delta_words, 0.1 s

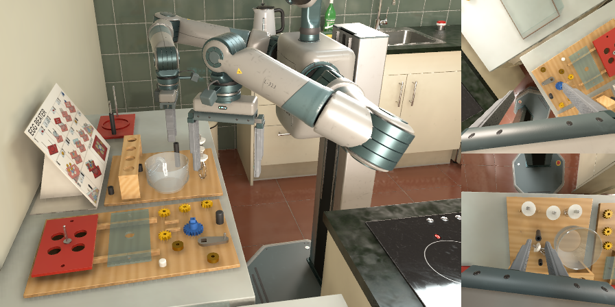R -202 615 1341, 0 100 0, 2 0 -100, 36. L -15 480 871, 0 100 0, -97 0 23, 128. Base. Camera 743, -1 46 89, 100 1 0

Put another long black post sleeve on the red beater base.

R right 6 down 7 L right 0 B500500500
